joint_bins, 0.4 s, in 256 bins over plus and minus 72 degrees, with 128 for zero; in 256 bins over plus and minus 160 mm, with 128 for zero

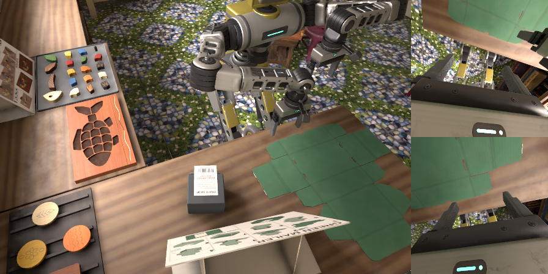R joints 106 38 -104 110 101 -82 76, 405 -131 136, 0 0 -100, -11 -99 0, 95. L joints 111 23 -85 108 -67 96 -92, 341 35 253, 0 0 -100, 0 -100 0, 105. Torso joints 283. Base. Camera 853 -690 867, -57 30 -77, 46 89 0

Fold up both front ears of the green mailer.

121 128 124 130 119 135 130 35 108 140 115 129 104 117 108 57 128 128 128 128
